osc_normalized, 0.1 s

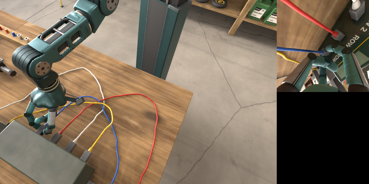R 632 98 924, 62 18 -77, 73 22 64, 26, tips 0 29 106, 16 9 149, -14 8 149. Base. Camera 582 431 1455, -43 -32 -84, -67 74 6

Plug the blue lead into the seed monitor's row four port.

[-0.028, -0.010, -0.003, 0.000, 0.000, 0.000, 0.85, 0.000, 0.000, 0.000, 0.000, 0.000, 0.000, 0.000, 0.000, 0.000, 0.000, 0.000, 0.000]
